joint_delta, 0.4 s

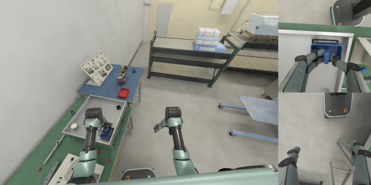R joints -3 -5 110 -6 -106 -92, 395 -215 954, 0 0 -100, 0 100 0, 126, tips 0 -75 146, 12 74 147, -12 74 147. L joints 1 -2 104 -2 -106 -17, 421 229 951, 0 0 -100, -96 29 0, 7, tips 0 17 145, 12 -7 146, -12 -7 146. Torso joints 900. Base. Camera 132 -5 1661, 67 -5 -74, -7 -100 0

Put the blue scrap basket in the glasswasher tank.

L501505483511520498493t500485494i500510495m500510495 B500500500
